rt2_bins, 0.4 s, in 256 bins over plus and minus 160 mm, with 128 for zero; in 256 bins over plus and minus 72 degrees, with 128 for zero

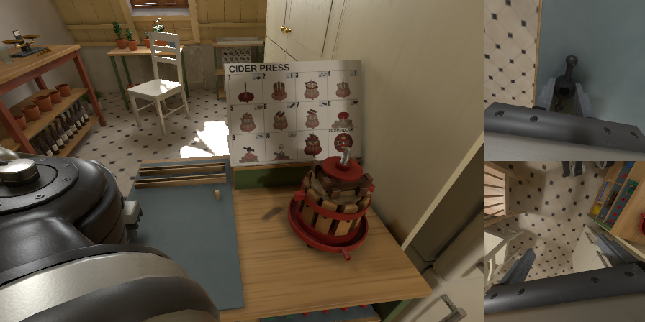R 369 -282 429, 0 0 -100, 0 100 0, 110. L 79 516 34, 0 0 -100, 83 -55 0, 32. Base. Head 52 37. Camera 94 69 539, 50 63 -60, 78 -62 0

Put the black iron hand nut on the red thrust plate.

0 128 128 128 128 128 128 0 169 105 168 128 128 118 205 128 128 128 128 128
